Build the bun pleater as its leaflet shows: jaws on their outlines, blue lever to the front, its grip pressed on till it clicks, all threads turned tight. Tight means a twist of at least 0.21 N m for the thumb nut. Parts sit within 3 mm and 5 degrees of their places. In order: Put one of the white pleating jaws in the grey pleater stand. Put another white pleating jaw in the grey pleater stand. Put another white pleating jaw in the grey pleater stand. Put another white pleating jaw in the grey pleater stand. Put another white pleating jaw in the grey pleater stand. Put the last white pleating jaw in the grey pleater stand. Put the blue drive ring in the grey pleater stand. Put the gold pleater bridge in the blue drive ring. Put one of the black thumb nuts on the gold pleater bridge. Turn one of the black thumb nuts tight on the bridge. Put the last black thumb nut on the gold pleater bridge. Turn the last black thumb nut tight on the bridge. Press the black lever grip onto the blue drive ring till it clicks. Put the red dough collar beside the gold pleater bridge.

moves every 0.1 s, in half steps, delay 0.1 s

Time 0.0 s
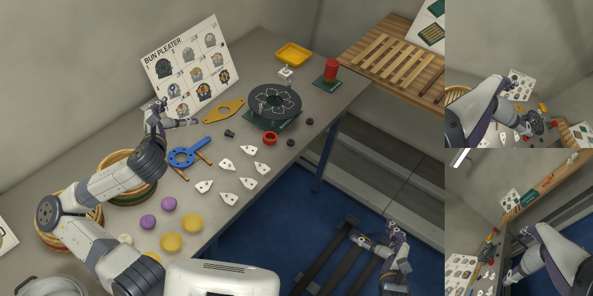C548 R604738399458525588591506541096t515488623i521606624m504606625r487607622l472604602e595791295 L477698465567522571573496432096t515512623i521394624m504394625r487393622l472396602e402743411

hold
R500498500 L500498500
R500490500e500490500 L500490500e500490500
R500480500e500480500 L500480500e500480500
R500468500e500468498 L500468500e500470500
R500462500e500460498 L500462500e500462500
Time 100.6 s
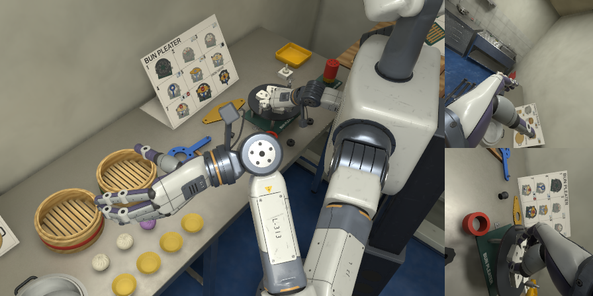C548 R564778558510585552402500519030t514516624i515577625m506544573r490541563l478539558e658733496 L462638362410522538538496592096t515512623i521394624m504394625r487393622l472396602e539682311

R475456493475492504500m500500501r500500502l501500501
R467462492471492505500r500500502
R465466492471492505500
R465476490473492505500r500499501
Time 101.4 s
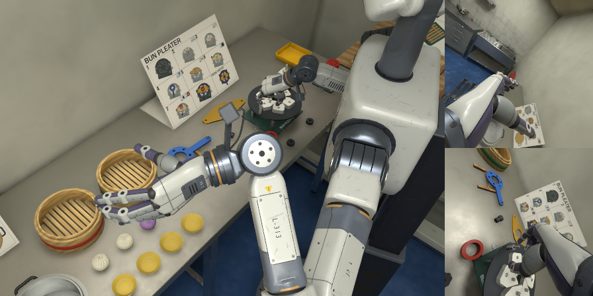C548 R554768554503597524400500509030t515516624i515577625m506544574r490540566l479539559e654731517 L462638362410522538538496592096t515512623i521394624m504394625r487393622l472396602e539682311

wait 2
Rt500499500i500502500m500500501
Rt500494501i501509501m499501511
Rt500484501i504519501m498514535
Rt501476499i506521500m499537547
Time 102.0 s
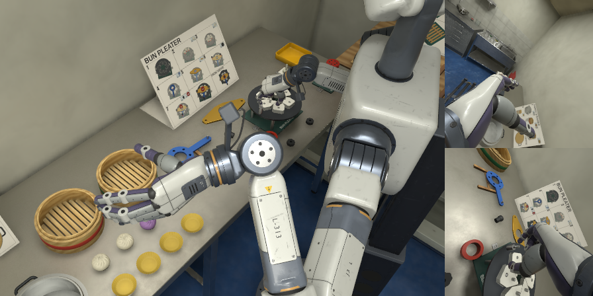C548 R554768554502597524400500509032t514515624i515580626m506543577r490540566l479539559e654731518 L462638362410522538538496592096t515512623i521394624m504394625r487393622l472396602e539682311

Rt501478498i506517499m501558539
Ri505511498m502545518
Rm501528502
Rm500512499
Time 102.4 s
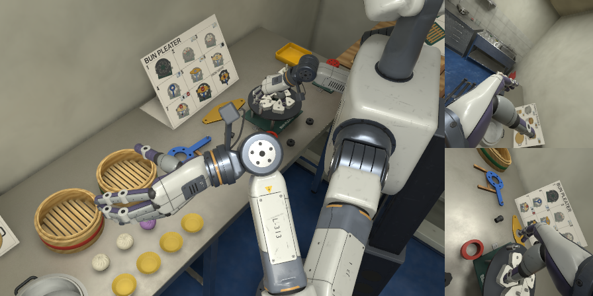C548 R554768554502597524400500509094t515489623i522603625m506594627r490540566l479539559e654731518 L462638362410522538538496592096t515512623i521394624m504394625r487393622l472396602e539682311

hold
R491490496t500511501i500489501m500488500
R477472490498500502500i500488501m500489500
R456470476496500501500t500515501i500488500m500489500
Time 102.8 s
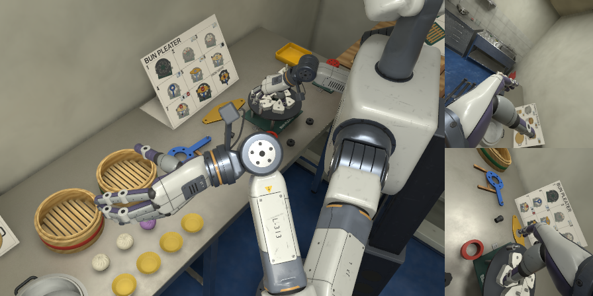C548 R553767554503597524400500509096t515490624i523603625m506603626r490540566l479539559e654731518 L463638362410522538538496592096t515512623i521394624m504394625r487393622l472396602e539682311

R432490461492498501500t500512500i500490500m500488500
R413512452492498501500t500513500i500489500m500488500
R407526451492498501500t500513500i500488500m500488500
R409530449492498501500t500510500i500489500m500495500
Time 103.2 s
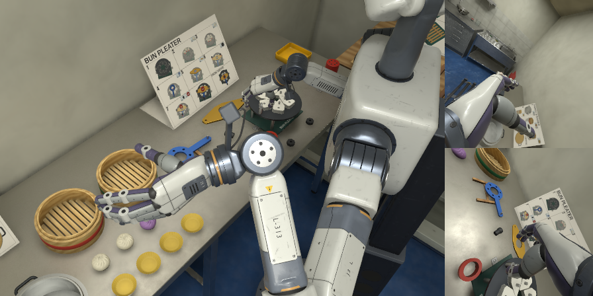C548 R541765546502598519400500509064t515507624i523587626m506586626r490540566l479539559e642737520 L463638362410522538538496592096t515512623i521394624m504394625r487393622l472396602e539682311

R411530450491498503500t500503500i500495500m500495500
R413530450491498503500t500502500i500497500m500495500e419526473
R411530452491498503500t500502500i500498500m500497500e418522471
R411530452491496503500t500512498i500493499m500494498r500500498l500501498e417516473
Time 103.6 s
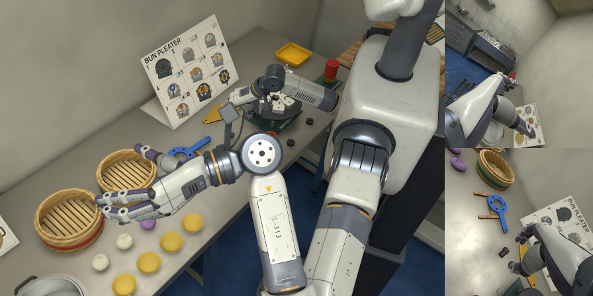C548 R522771536501599514400500507048t515515624i523577626m506579626r490540566l479539559e624743516 L462638362410522538538496592096t515512623i521394624m504394625r487393622l472396602e539682311

R409530449491496503500t500504499i500497499m500497499r500501500l500501500e422508480
R411530450492498501500t500499500i500501500m501500500r500500501l500500501e427500501
R411530452492498501500m500502501e429492520
R413534452491498503500e431488524
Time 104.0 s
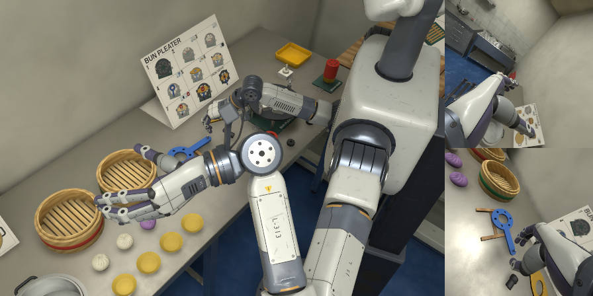C548 R504777525500600507400500505038t515521624i523573625m506574625r490541566l479539559e608745512 L462638362410522538538496592096t515512623i521394624m504394625r487393622l472396602e538682311

R415538452491498503500m500501500e431484522
R426544458491498503500e436482517
R441548467493498503500e449484515
R463542479494500501500e466490506
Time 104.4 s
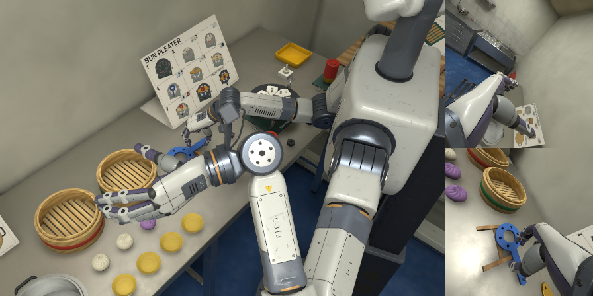C548 R487785515500600502400500504043t515518624i523576625m506576625r490540566l479539560e593742517 L462638362410522538538496592096t515512623i521394624m504394625r487393622l472396602e539682311

R485522491
hold
hold
hold
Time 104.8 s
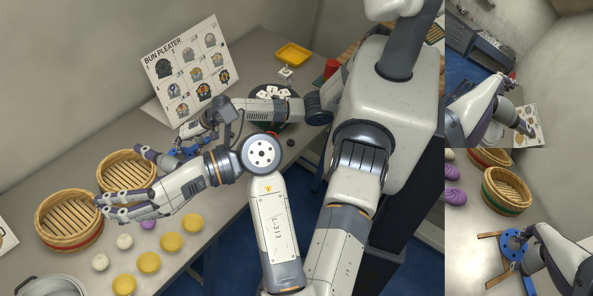C548 R482791512500600499400500504044t515517624i523576625m506576625r490540566l479539560e588741517 L462638362410522538538496592096t515512623i521394624m504394625r487393622l472396602e539682311

hold
hold
R500520502
R500538502502498500500
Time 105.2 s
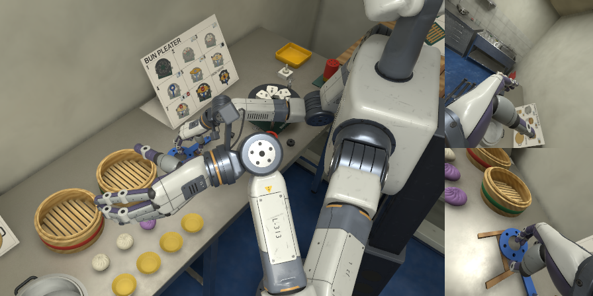C548 R482791512499600499400499504044t515517624i523576625m506576625r490540566l479539560e589741517 L462638362410522538538496592096t515512623i521394624m504394625r487393622l472396602e539682311

R500540500e498498502
R500528502e496496509
R500514502
hold
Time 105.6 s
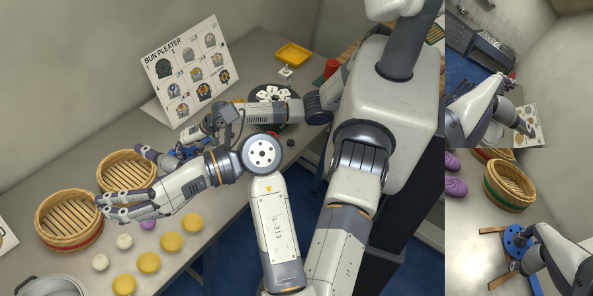C548 R482798513499600500400499503044t515517624i523576625m506576625r490540566l479539560e588740518 L462638362410522538538496592096t515512623i521394624m504394625r487393622l472396602e539682311

hold
Rt500505500i500495500m500495500
hold
Ri500495500m500495500
Rt500504500i500495500m500495500
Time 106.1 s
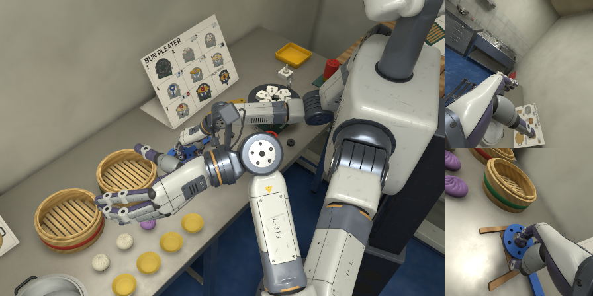C548 R482798513499600500400499503036t515521624i523572625m506572625r490540566l479539560e588740518 L462638362410522538538496592096t515512623i521394624m504394625r487393622l472396602e539682311

Rt500504500i500495500m500495500
Ri500495500m500495500
Rt500504500i500495500m500495500
Rt499504500i500495500m500495500
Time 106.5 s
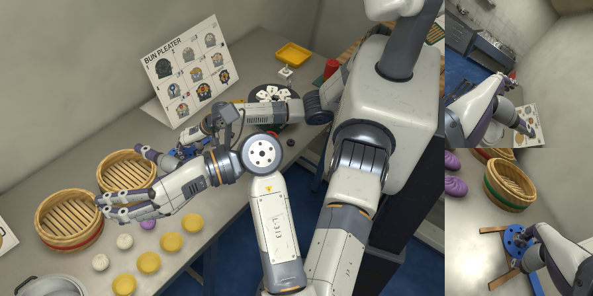C548 R482798513499600500400499503027t515525624i523566625m506567625r490540566l479539560e588740518 L462638362410522538538496592096t515512623i521394624m504394625r487393622l472396602e539682311

Rt500499500i500497500m499500500
Rt500508498i500497498m500497498r500500499l500500499
Rt501516496i499494498m500494497r500500497l500500497
Rt502523493i499491497m500490496l501500497
Rr500500497
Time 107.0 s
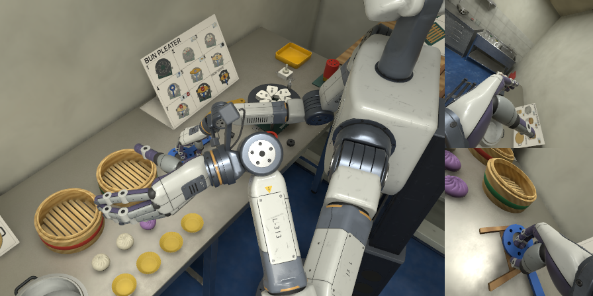C548 R482798513499600500400499503024t515526624i524564625m506565625r490540565l479539559e588740518 L462638362410522538538496592096t515512623i521394624m504394625r487393622l472396602e539682311

Ri499489497m499490497r500500497l501501497
Rm499489496r500500497
Rr500500497
Rr500500497l500500498
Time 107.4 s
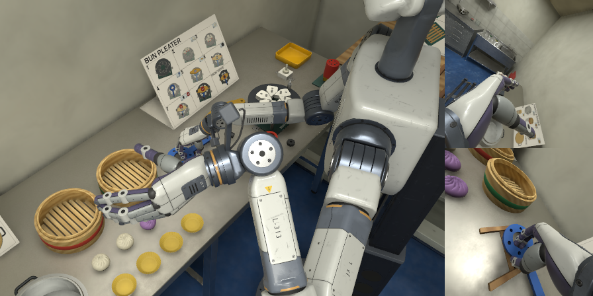C548 R482798513499600500400499503022t515527624i524564625m506565625r490540562l479540555e588740518 L462638362410522538538496592096t515512623i521394624m504394625r487393622l472396602e539682311

hold
R500492500r500501497l500500498
R500478500
R506458503500508500500
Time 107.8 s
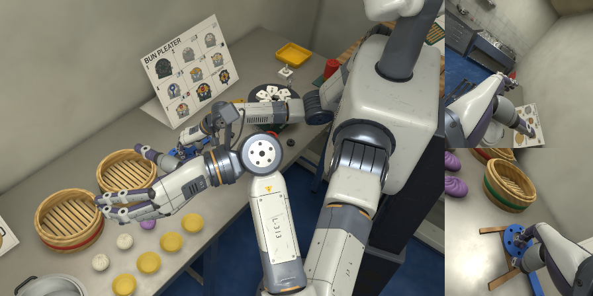C548 R482797513499600500400499503022t515527624i524564625m506565625r491540558l479540553e588740518 L462638362410522538538496592096t515512623i521394624m504394625r487393622l472396602e539682311

R513438508500520500500r499501499l500501499
R529426519500530500500
R547424533502536498500
R567436544502538498500r500501499l500501499
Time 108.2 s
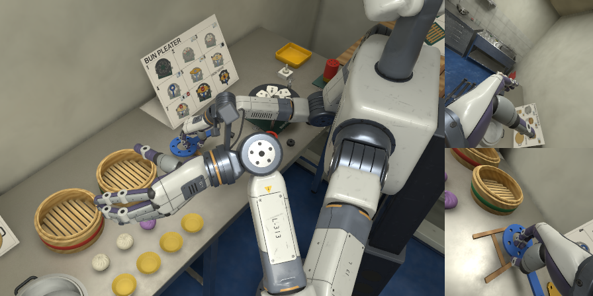C548 R486784515499600500402499518022t515527624i524564625m506565625r490541557l479541552e592741517 L462638362410522538538496592096t515512623i521394624m504394625r487393622l472396602e539682311

R580450553500540498500
R585464558500540498500
R587472558500540498500
R589476558500540498500
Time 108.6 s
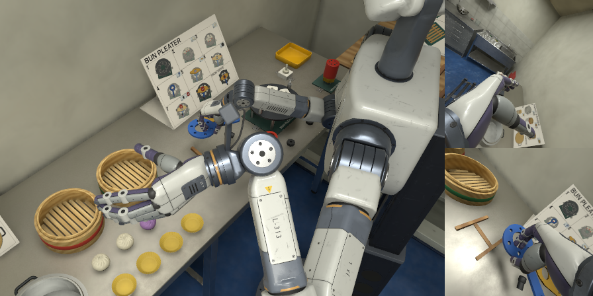C548 R502774526500600501410500544022t515527624i524564625m506565625r490542556l478542551e604744517 L462638362410522538538496592096t515512623i521394624m504394625r487393622l472396602e539683311

R591476559500540498500
R591476559502540498500
R589476560502540498500
R589476560500540498500
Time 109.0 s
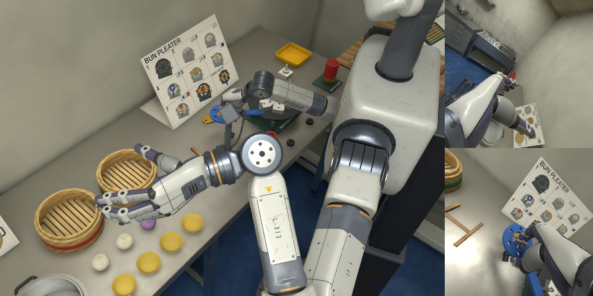C548 R520769538500600501426500568022t515527624i524564625m506565625r490542556l478542551e617744515 L462638362410522538538496592096t515512623i521394624m504394625r487393622l472396602e539683311

R591476561500540498500
R591478559500540498500e547492496
R589478558500540498500
R589478560500540498500
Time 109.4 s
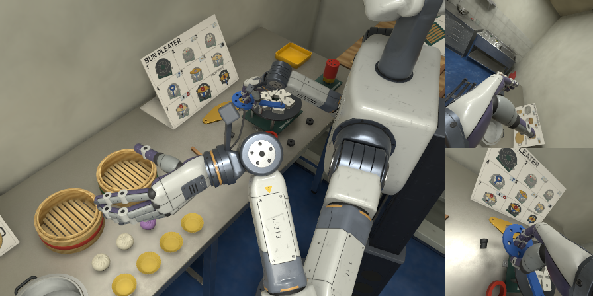C548 R539765551501600500448500586022t515527624i524564625m506565625r490542556l478542551e627743513 L462638362410522538538496592096t515512623i521394624m504394625r487393622l472396602e539683311

R589482560501540496500
R587498558501540496500
R584522554500540498500
R568546542500536498500
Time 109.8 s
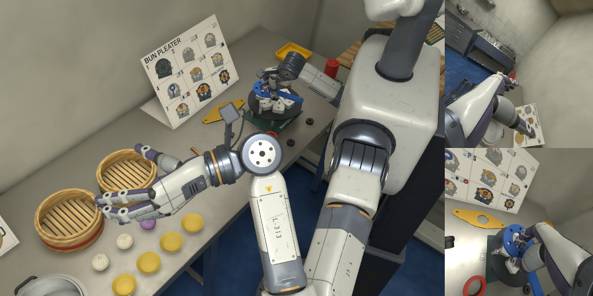C548 R557763563502600500475501597022t515527624i524564625m506565625r490542556l478542551e635742511 L462638362410522538538496592096t515512623i521394624m504394625r487393622l472396602e539683311

R540564525500530498500e509502473
R516560511500522498500
R504534503
hold
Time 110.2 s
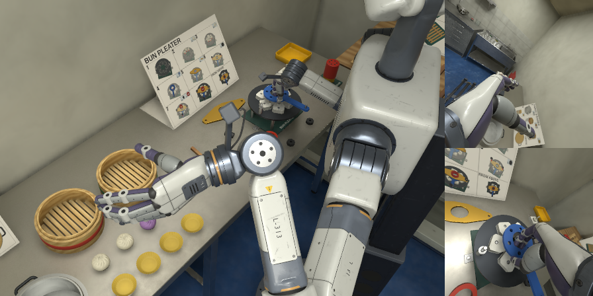C548 R564774568503600499494501600022t515527624i524564625m506565625r490542556l478542551e637742506 L463638362410522538538496592096t515512623i521394624m504394625r487393622l472396602e539682311

hold
hold
Rt503520494r500501499
hold
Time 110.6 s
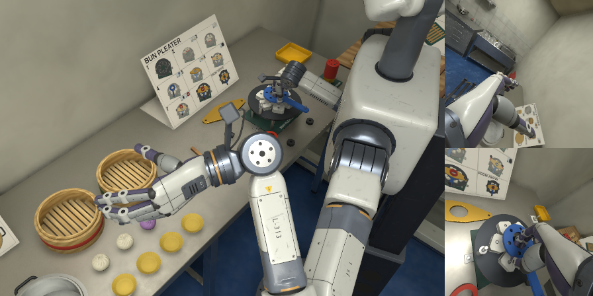C548 R564774568503600499494501600022t515527624i524564625m506565625r490542556l478542551e637742505 L463638362410522538538496592096t515512623i521394624m504394625r487393622l472396602e539682311

hold
R500500502504502501500
R502500502508502501500
R502504500
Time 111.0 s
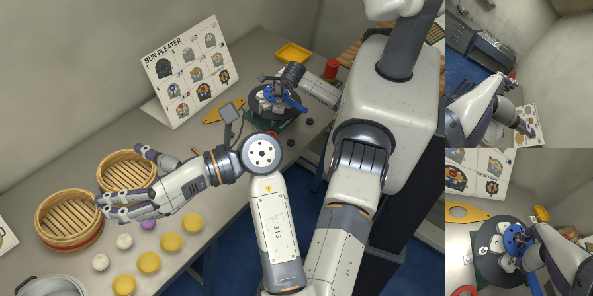C548 R564774568503600501495499600022t516527624i524564625m506565625r490543555l478542551e637742505 L462638362410522538538496592096t515512623i521394624m504394625r487393622l472396602e539682311

R502506500
R500508500
R500508500
R500508500
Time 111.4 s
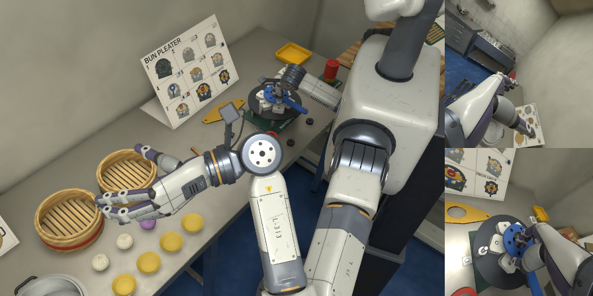C548 R564775568502600503495497600022t516527624i524564625m506565625r490543555l478542551e638742504 L462638362410522538538496592096t515512623i521394624m504394625r487393622l472396602e539682311

R500508500
R500510500
R500510500
R500508500
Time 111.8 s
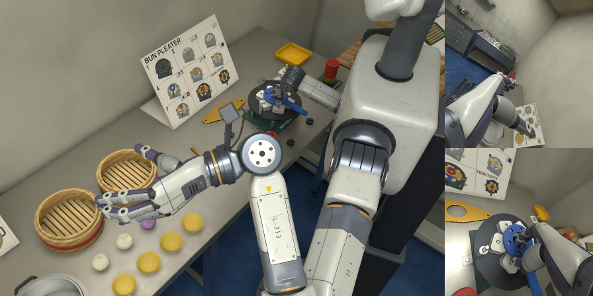C548 R564777568502600503495497600022t516527624i524564625m506565625r490543555l478542551e638742504 L462638362410522538538496592096t515512623i521394624m504394625r487393622l472396602e539682311

hold
hold
Rt501516496i499491498m500493498
Rt500505499i500497499m500497499
Rt500499500i500501500m500501500
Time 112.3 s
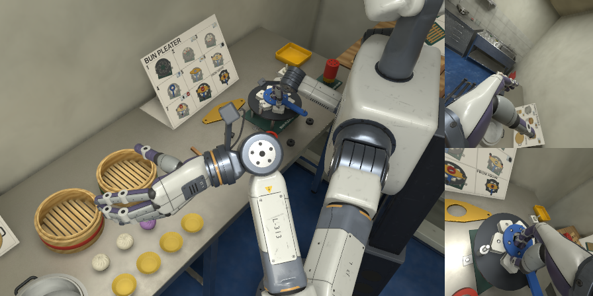C548 R564778568502600503495497600022t516527624i524564625m507565625r490543555l478542551e638742503 L462638362410522538538496592096t515512623i521394624m504394625r487393622l472396602e539682311

Rt500497500i500503500m500503500
Rt500495500i500505500m500505500
Rt499494500i500507499m499506499r500498504l500499504
Rt499494500r500499503l500499503
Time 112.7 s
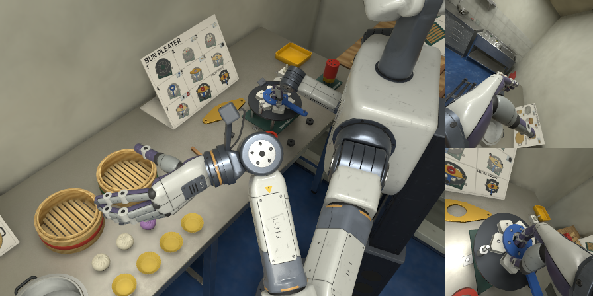C548 R564778568502600503495498600028t516525624i524567626m507568626r490543555l478542551e638742503 L462638362410522538538496592096t515512623i521394624m504394625r487393622l472396602e539682311

Rt499495500i500503500m500502500r500498507l501498506
R498496500t499496500r500499504l500499503
R494470501500496500500i500499501l500500503
R481442505500490500500t499492500i500506500m500507500r500500502l500500502
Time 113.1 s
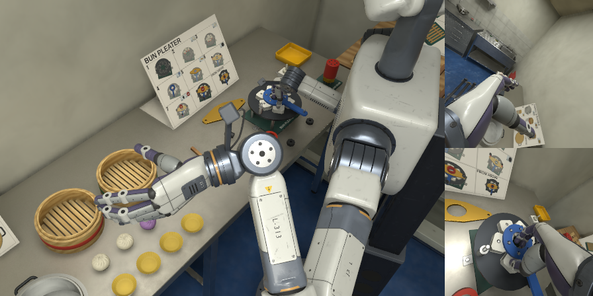C548 R564778568502600503495498600038t515520624i524573625m506572625r490541562l478540556e638742503 L462638362410522538538496592096t515512623i521394624m504394625r487393622l472396602e539682311

R449440513500480500500t500482500i500519500m500519500r500500502e471500552
R417460522500474500500t500476500i499524500m500527500r500500502e448502564
R396484526500472502500i499519500r500500502l501500501e434502563
R392502525498472502500t500490500i500511499r500500502
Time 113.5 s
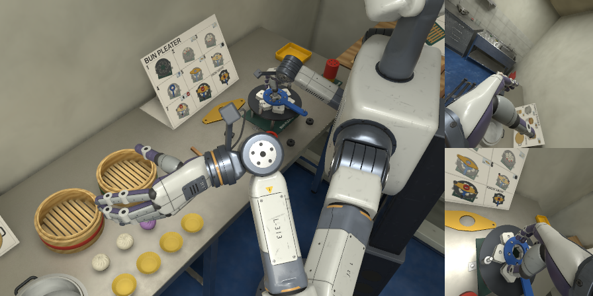C548 R555768570502600503482497598070t515504624i524589626m507589626r490540564l478540558e632743512 L463638361410521538538496592096t515512623i521394624m504394625r487393622l472396602e539682311

R390514523498470502500
R392520524500470502500l500499501
R401534521500470502500
R409550520500470502500
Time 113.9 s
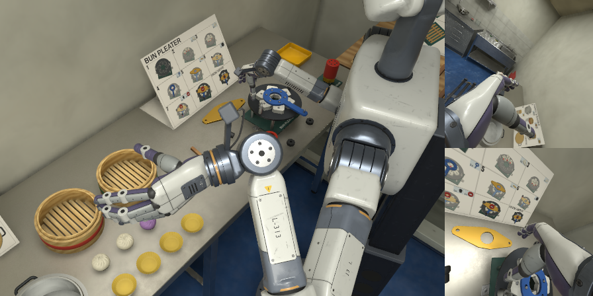C548 R532770575501600502462499593091t515493624i524600625m507600625r490540566l479539559e617742522 L462638362410522538538496592096t515512623i521394624m504394625r487393622l472396602e538682311

R424574517497472504500
R443590512497472504500
R468594507500474502500
R485582503500480502500
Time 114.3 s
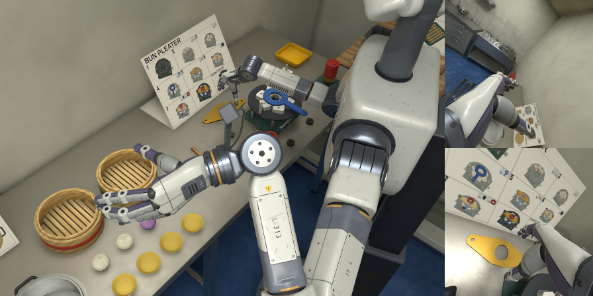C548 R516783579500600500444500583091t515494624i524600625m507600625r490540566l479539560e607740527 L462638362410522538538496592096t515512623i521394624m504394625r487393622l472396602e538682311

R496550499499488504500
R500520498
hold
hold
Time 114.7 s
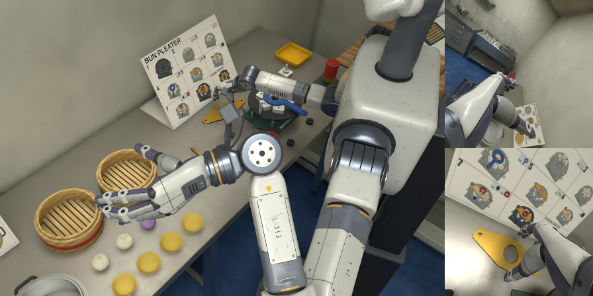C548 R514794579499600500436499577091t515494624i524600625m507600625r490540566l479539560e606740527 L462638362410522538538496592096t515512623i521394624m504394625r487393622l472396602e538682311

hold
R500518500502500498500
R500534500
R500538500
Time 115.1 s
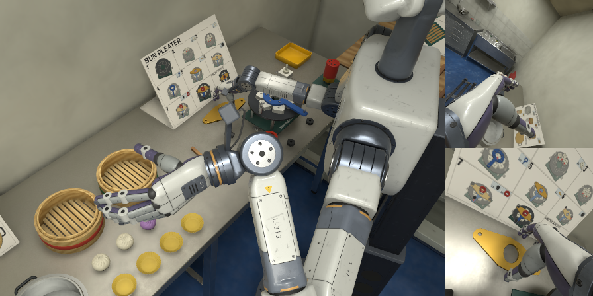C548 R514795579499600501436499577091t515494624i524600625m507600625r490540566l479539560e606740527 L462638362410522538538496592096t515512623i521394624m504394625r487393622l472396602e538682311

R500526502500498500500
R502514500
R502504500
hold
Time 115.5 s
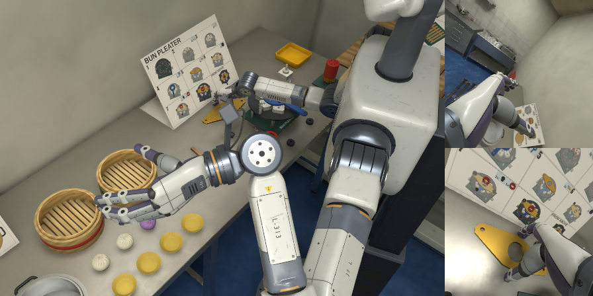C548 R514801579499600501436499576091t515494624i524600625m507600625r490540566l479539560e605740526 L462638362410522538538496592096t515512623i521394624m504394625r487393622l472396602e538682311

Rt500505500i500494500m499495500
hold
Ri500494500
Rt500504500i500494500m500495500
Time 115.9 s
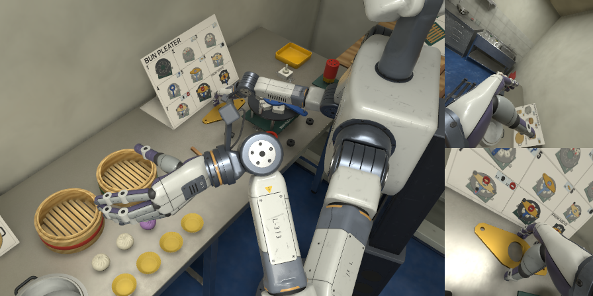C548 R514801579499600501436499576085t515497625i524595625m506598625r490540566l479539560e605740526 L462638362410522538538496592096t515512623i521394624m504394625r487393622l472396602e538682311

Rt500505500i500499500m500495500
Rt500505500m500495500
Rt500502500m500495500
Rt500500501m500495500
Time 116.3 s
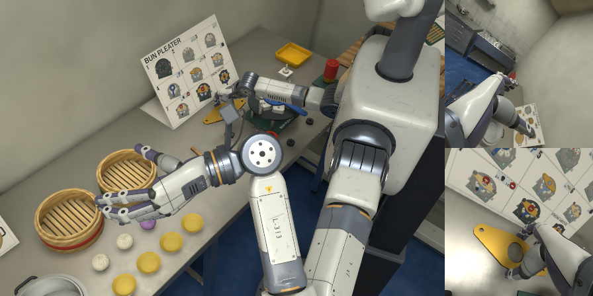C548 R514801579500600501436499576079t515499624i524593625m506594625r490540566l479539560e605740526 L463638361410522538538496592096t515512623i521394624m504394625r487393622l472396602e538682311

Rt500502500i500498500m500499500
Rt500509501i500495501m500497501r500500499l500501499
Rt501516500i499492501m500495500r500500497l501500498
Rt501520500i499491501m500493500l501500497
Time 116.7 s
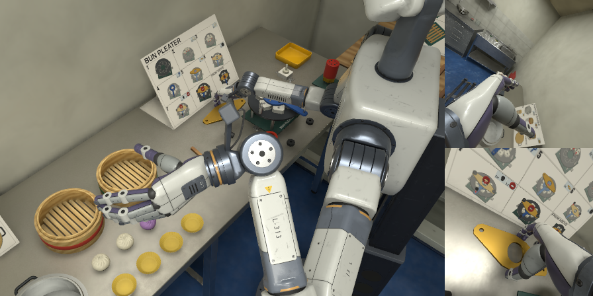C548 R514801579500600501436499576078t515500624i524592625m506592625r490540566l479539560e605740526 L462638362410522538538496592096t515512623i521394624m504394625r487393622l472396602e538682311

Rt501518500m500492499r500500497l501500497
Rr500500497
Rr500500497l501500497
Rm500492500r500500497l500500498
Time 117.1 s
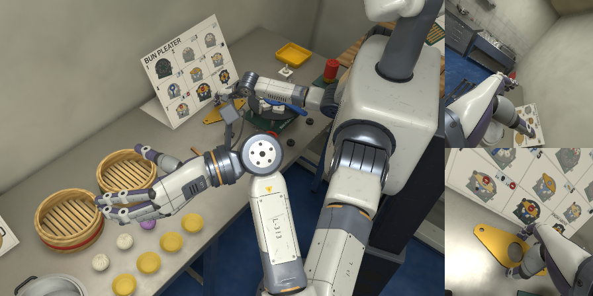C548 R514801579500600501436499576075t515501624i524591626m506592625r490540562l479539556e605740526 L463638362410522538538496592096t515512623i521394624m504394625r487393622l472396602e538682311

hold
Rr500501497l500500498
R500496500
R500484500
R500462502t500517500r499501498l500501499
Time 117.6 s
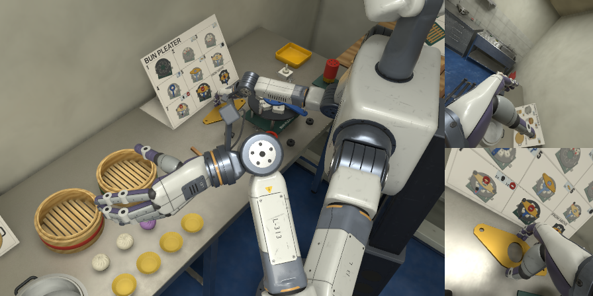C548 R515801579500600501436499576075t515502624i524592626m506592625r491541558l479539553e606740526 L463638361410522538538496592096t515512623i521394624m504394625r487393622l472396602e539682311

R502440502502498500500e517492517
R512422500500496500500
R527410497500494500500r500502499l500501499
R545408498500492502500
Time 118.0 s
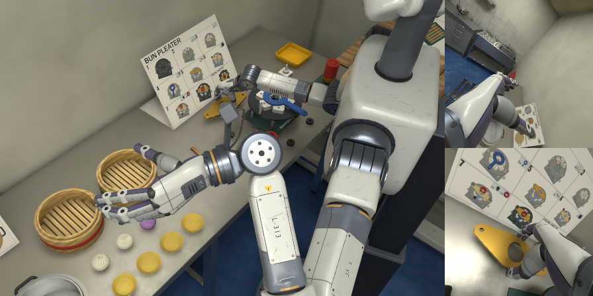C548 R515790579500600501435499576075t515502624i524592626m506592625r490541556l479540552e609739529 L462638362410522538538496592096t515512623i521394624m504394625r487393622l472396602e538682311

R562416497500492502500
R578430496498494500500
R590444494498494500500
R596456495498492500500
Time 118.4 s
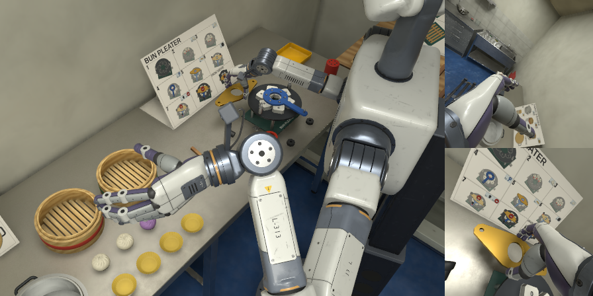C548 R527774579499600501431498572075t515502624i524592626m506592625r490543556l478541551e623736533 L462638362410522538538496592096t515512623i521394624m504394625r487393622l472396602e539683311

R603464494498492500500
R603470494498494500500
R605476494500494500500
R592490494500494500500
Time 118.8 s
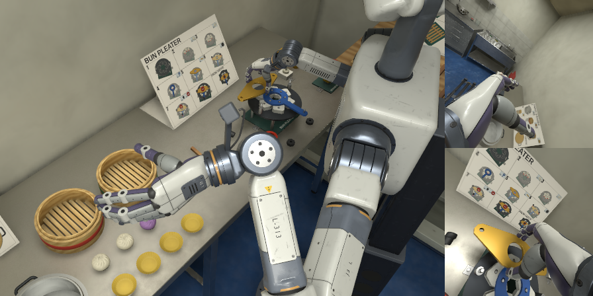C548 R548766578499600500428499569075t515502624i524592626m506592625r490543556l478541551e643730533 L462638362410522538538496592096t515512623i521394624m504394625r487393622l472396602e539683311

R574512495500494498500
R545520498
R520514500
hold
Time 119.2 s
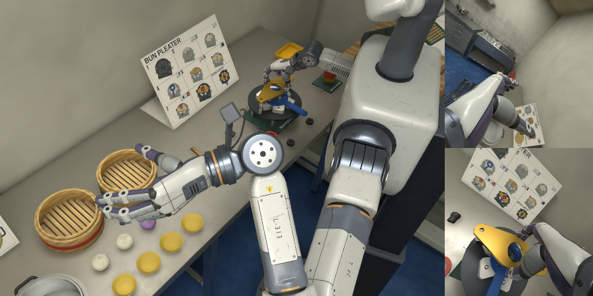C548 R563767577499600501425499566075t515502624i524592626m506592625r490543556l478541551e658724527 L463637362410521538538496592096t515512623i521394624m504394625r487393622l472396602e539683311

hold
hold
hold
R500498500
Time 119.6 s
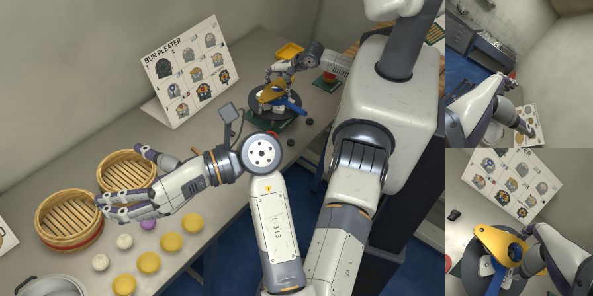C548 R564767577499600501425499566075t515502624i524592626m506592625r490543556l478541551e658724527 L462638362410522538538496592096t515512623i521394624m504394625r487393622l472396602e539682311

hold
hold
hold
R500498498500502502500
R500500498
